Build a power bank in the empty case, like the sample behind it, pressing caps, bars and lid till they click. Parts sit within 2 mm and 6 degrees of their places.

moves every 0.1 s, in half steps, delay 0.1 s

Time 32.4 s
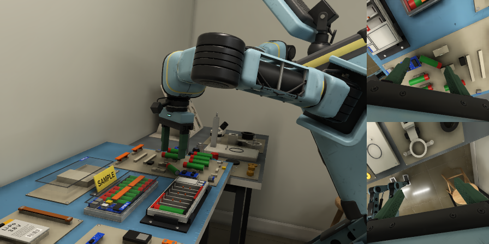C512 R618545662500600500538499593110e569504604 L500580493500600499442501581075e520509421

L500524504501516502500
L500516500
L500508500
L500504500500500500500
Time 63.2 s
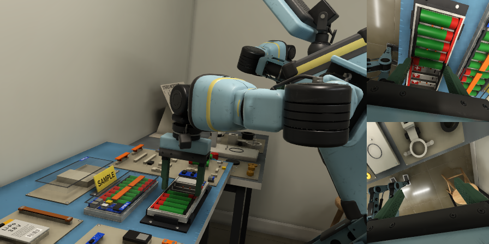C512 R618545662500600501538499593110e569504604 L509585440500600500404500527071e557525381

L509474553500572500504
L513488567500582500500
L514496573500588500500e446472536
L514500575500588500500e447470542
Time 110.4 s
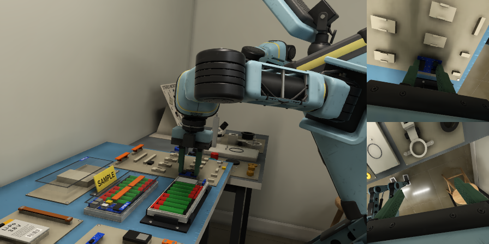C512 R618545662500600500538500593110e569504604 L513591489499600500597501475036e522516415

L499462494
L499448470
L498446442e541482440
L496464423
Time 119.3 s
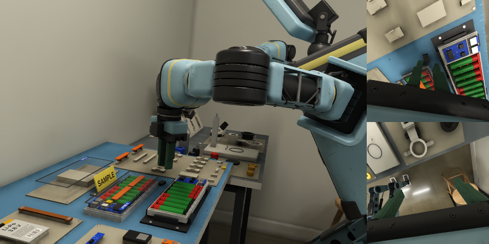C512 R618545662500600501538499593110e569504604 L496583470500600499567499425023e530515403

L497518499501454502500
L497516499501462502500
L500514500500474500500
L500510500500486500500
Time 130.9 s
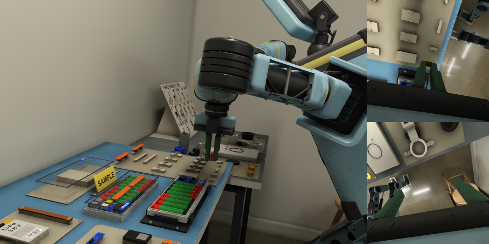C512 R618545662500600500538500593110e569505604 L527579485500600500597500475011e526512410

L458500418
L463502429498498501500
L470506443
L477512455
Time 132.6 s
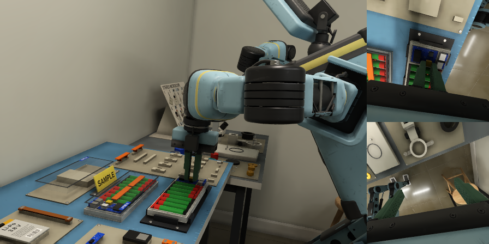C512 R618545662500600500538500593110e569505604 L514586460500600499597500475011e542520390

L500504500
hold
hold
L500500500500500500510
L500500500500500500503
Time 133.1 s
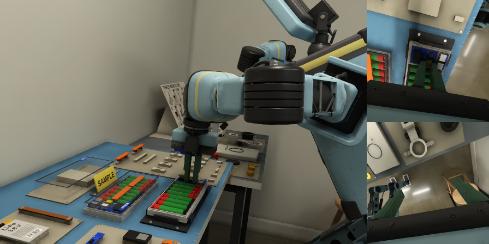C512 R618545662500600501538500593110e569504604 L514586460500600499597500475011e542520390

L500496500
L500490500
L500490504500500500486
L502494508
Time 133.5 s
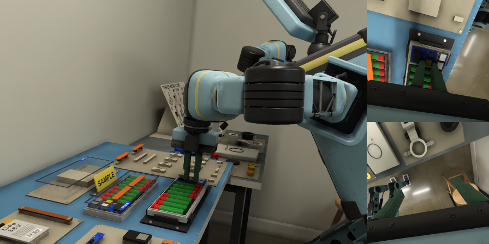C512 R618545662500600501538500593110e569504604 L514585460500600499597500475014e542520390

L502498508
L502500504
L501506502
L500512500
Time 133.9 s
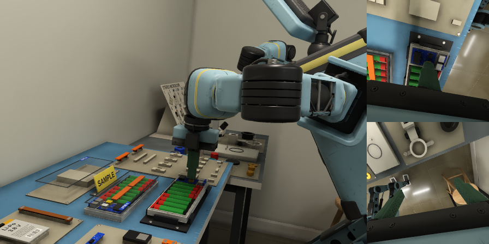C512 R618545662500600500538500593110e569505604 L515585462500600499597500475000e541520391

L500520500
L500528500
L499532498
L499532498501500497500
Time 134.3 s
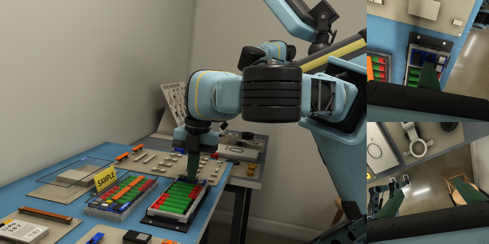C512 R618545662500600500538500593110e569504604 L515586462499600499597501475000e541520391

hold
hold
hold
L500500500500502500500
L502472508500508500521
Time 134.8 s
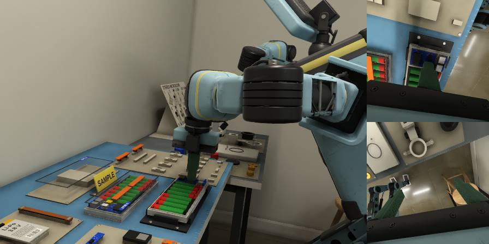C512 R619545662500600500538500593110e569505604 L515586462499600500597501475000e541520391

L511462539500526500500e476474524
L526470572500542500500e451462551
L533486595500552500500
L535496605500558500500
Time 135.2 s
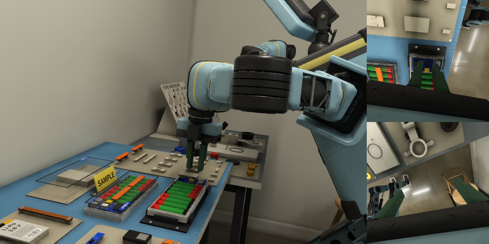C512 R618545662500600501538499592110e569505604 L517580470499600500591501458021e536516397

L537498609500560500500
L538500608499560498500
L539500610502560499500e448482618
L538502608502560499500e459482618
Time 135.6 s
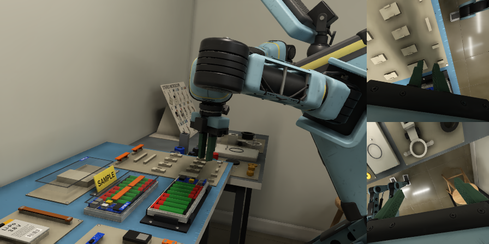C512 R618545662500600501538499593110e569505604 L525579494499600499563500422021e520511419

L536502602502556499500e470490613
L533502595500552500500e480498610
L528506584500546500500e488504598
L524514571502540499500e494510578
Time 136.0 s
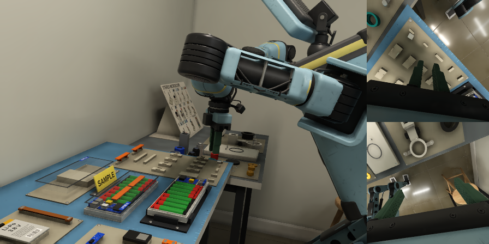C512 R618545662500600501538499593110e569505604 L533580517499600499524500403021e513508445

L518524553502534499500e497516561
L514530535500528500500e497518541
L507526519502518499500
L502524505500510500500
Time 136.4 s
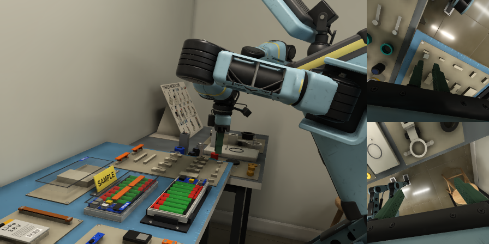C512 R618545662500600501538499593110e569505604 L537584529499600500497500400021e512511460

L500516500
L500508500
L500504500
hold
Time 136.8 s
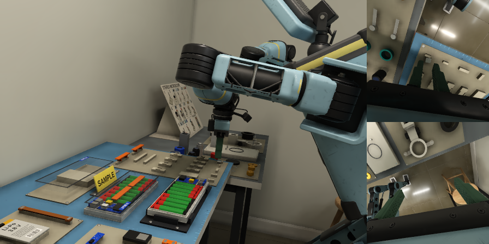C512 R618545662500600501538499593110e569505604 L537588530499600499493499400021e512513461

hold
hold
L500508500
L500518500
L500520500
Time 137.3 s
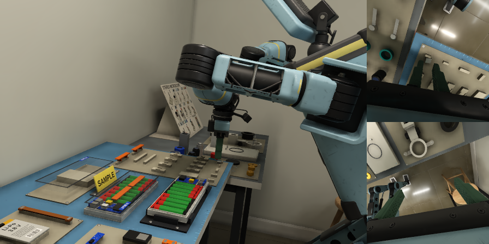C512 R618545662500600500538500593110e569505604 L537589530499600500493499400021e512514461

L500514500
L498508501
L498506501
hold
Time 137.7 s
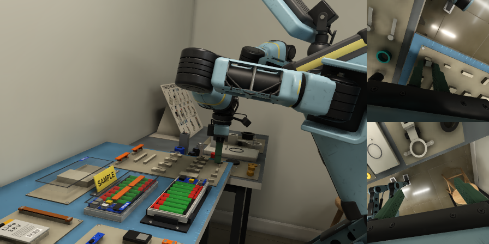C512 R618545662500600500538500593110e569505604 L537592530499600500493499400021e512516462

hold
L502500499502500499485
hold
L500500500
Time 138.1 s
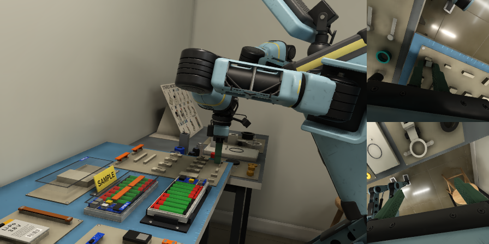C512 R618545662500600500538500593110e569505604 L537593530499600500493500400014e512516461

hold
hold
hold
L499480498500494500500
L496460491500484500500
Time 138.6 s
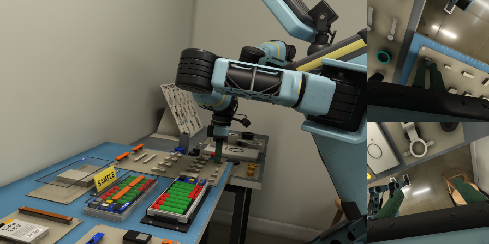C512 R618545662500600500538500593110e569505604 L537592530499600500494500400011e512516461

L487446462500466500500
L476442428500448500500e507462415
L466458401499438498500e513472384
L462478388499434498500e522490371
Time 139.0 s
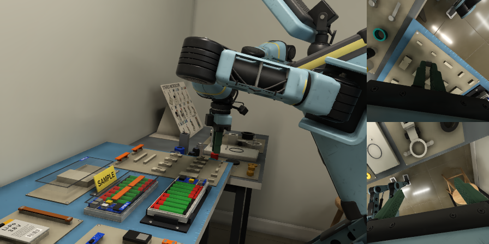C512 R618545662500600500538500593110e569505604 L533580519499600501524501403011e512510450

L459492382499434498500e534500368
L458498383498434501500
L461500386498436501500
L463500390498438501500
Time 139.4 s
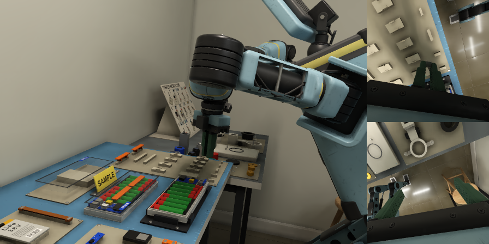C512 R618545662500600500538500593110e569505604 L525579493499600501568501427011e520510421

L465500399497444499500
L468502411497452499500
L473506427498460501500
L479510444500466500500
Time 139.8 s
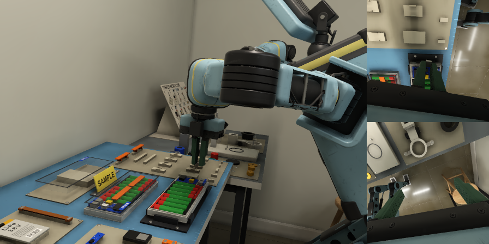C512 R618545662500600500538500593110e569505604 L518579472500600500592500460011e533515399

L489516466500476500500
L495520485498486501500
L498516496e502498499
L498510501e499496498
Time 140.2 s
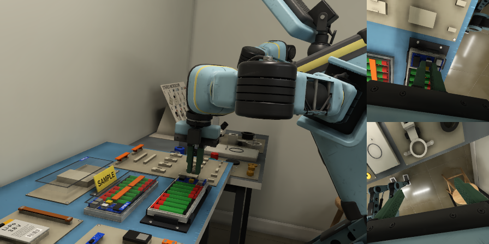C512 R618545662500600500538500593110e569505604 L516583465500600500597500475011e539519393

L498504501e498500501
L500502500500500500500e500500500
Le500500500
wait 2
L500506500
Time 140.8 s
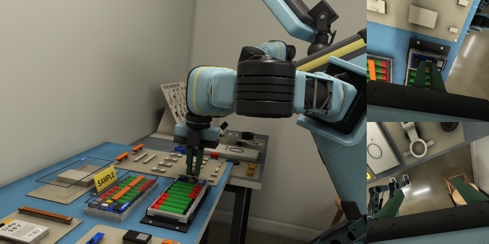C512 R618545662500600500538500593110e569505604 L515584465500600500597500475011e539519393

L500510500
L500510500
L502510499
L502508499
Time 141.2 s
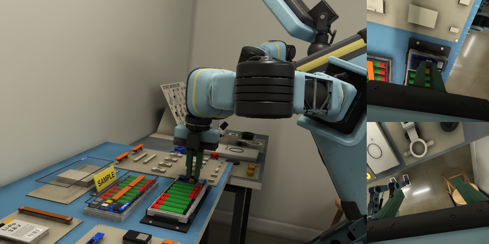C512 R618545662500600500538499593110e569505604 L515585465500600500597500475011e539519393

hold
hold
L500498500
L500492500
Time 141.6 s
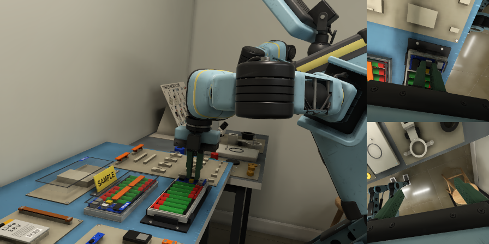C512 R618545662500600500538500593110e569505604 L516586465500600500597500475011e539519393

L500492500
L500496500
hold
hold
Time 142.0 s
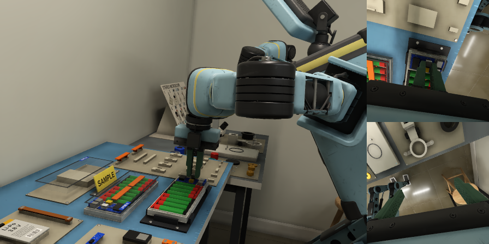C512 R618545662500600500538500593110e569505604 L516585465500600500597500475011e539519393

L500504500
L500506500
L500508500
L500506500
L500504500
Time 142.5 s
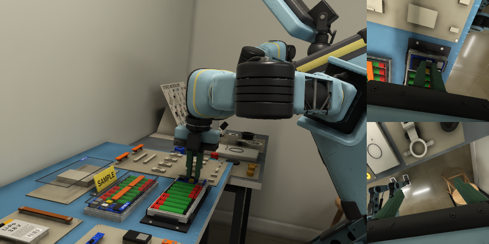C512 R618545662500600501538500593110e569505604 L516586465500600500597500475011e539519393

L500504500
hold
hold
L499498498
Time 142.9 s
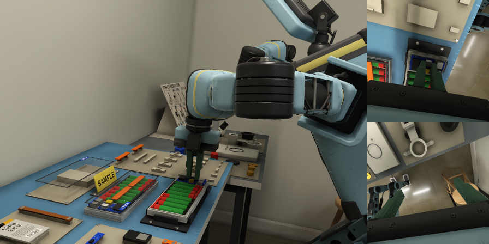C512 R618545662500600500538500593110e569505604 L516586465500600499597500475011e539519393

L499492498
L500492500
hold
hold
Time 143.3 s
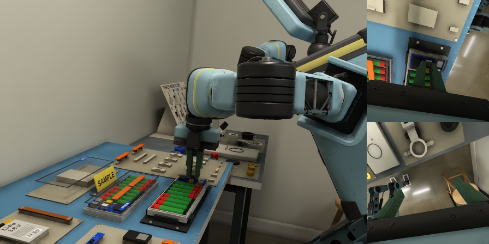C512 R618545662500600500538500593110e569505604 L516585465500600500597500475011e539519393

hold
L500504500
L500508500
L500508500
L499506498
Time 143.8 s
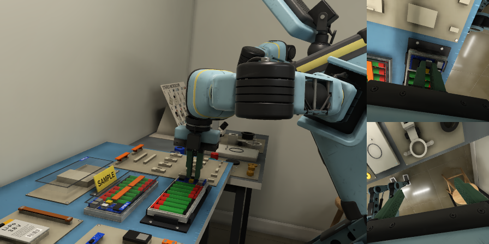C512 R618545662500600501538500593110e569505604 L516586465500600500597500475011e539519393

hold
L499506498
hold
hold
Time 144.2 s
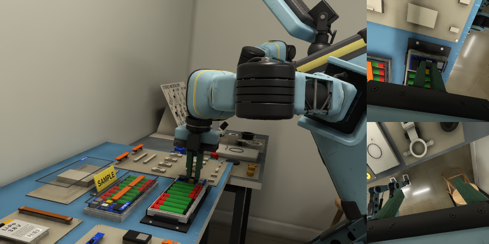C512 R618545662500600500538500593110e569505604 L516586465500600500597500475011e539519393

L500502500
L500500500500500500510
L500500500500500500504
hold
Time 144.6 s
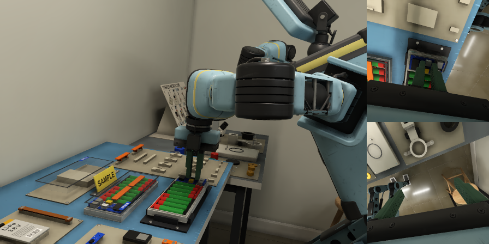C512 R618545662500600500538499593110e569505604 L516586465500600500597500475018e539519393

L500494500
L500488500500500500485
L501490506
L502496510
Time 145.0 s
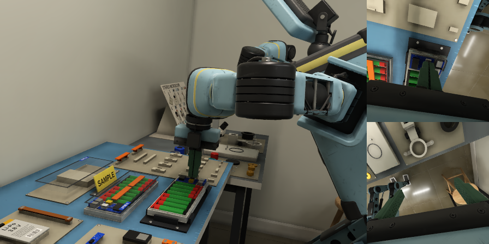C512 R618545662500600501538499593110e569505604 L516584465500600500597500475000e539519393

L501500506
L501502502
L500510500
L500520500e497500503
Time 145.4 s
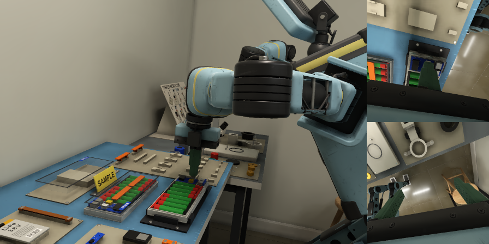C512 R618545662500600501538500593110e569505604 L516584466500600499597500475000e538519394

L500526500e496502502
L500532500e496506502
L500532500e496508502
Le496506502
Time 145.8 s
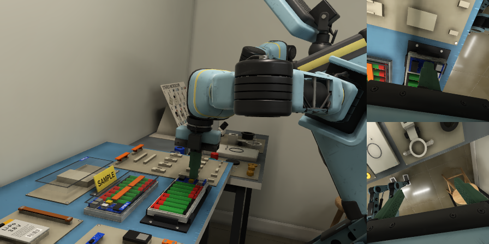C512 R619545662500600500538500593110e569505604 L516586466498600500597501475000e538519394

hold
hold
L498498501
L490470507500500500524
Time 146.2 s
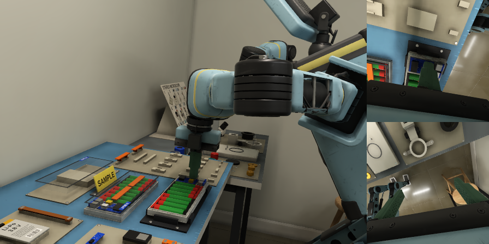C512 R618545662500600500538500593110e569505604 L516586466499600499597501475000e538519394

L460460532
L431472556e447472562
L412490571e436472582
L403498577e440476589
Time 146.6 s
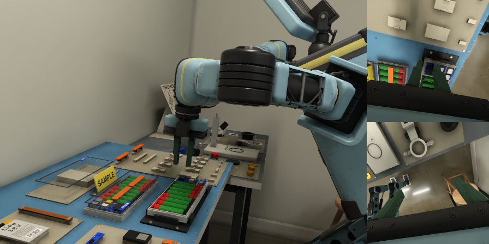C512 R618545662500600501538499593110e569504604 L505580475499600499597501475024e532515401

L403500575
L403496575
L403498577502500499500
L406500574
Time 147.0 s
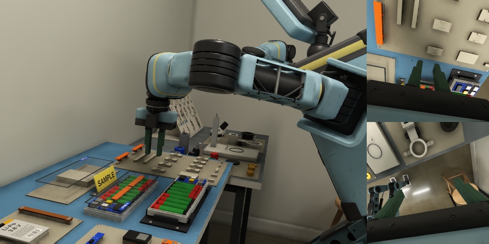C512 R618545662500600501538499593110e569505604 L484579491500600499597500475024e519512422

L415502565e473504594
L427502557
L438506548
L453514537
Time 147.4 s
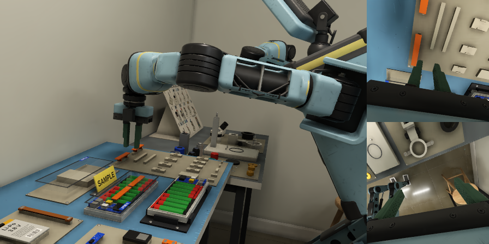C512 R618545662500600501538499593110e569504604 L466580505501600500597499475024e513514443

L470520520
L486522508
L496516502
L498510501
